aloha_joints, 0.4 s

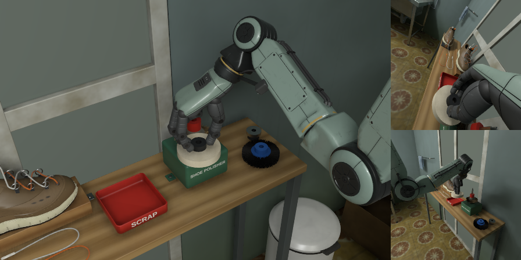R joints 6 8 105 35 -98 -63, 533 75 192, 0 0 -100, 40 92 0, 29, tips 19 31 149, 31 78 150, 8 79 150, -13 52 68. Torso joints 787. Camera -111 525 827, 65 -45 -61, -58 -82 -2
[0.106, 0.139, 1.833, 0.615, -1.714, -1.096, 0.25, 0.019, 0.031, 0.149, 0.031, 0.078, 0.150, 0.008, 0.079, 0.150, -0.013, 0.052, 0.068, 0.787]

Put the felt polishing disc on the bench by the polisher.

[0.087, 0.077, 1.633, 0.619, -1.532, -1.289, 0.12, 0.020, 0.044, 0.146, 0.030, 0.072, 0.148, 0.008, 0.071, 0.147, -0.013, 0.052, 0.068, 0.787]
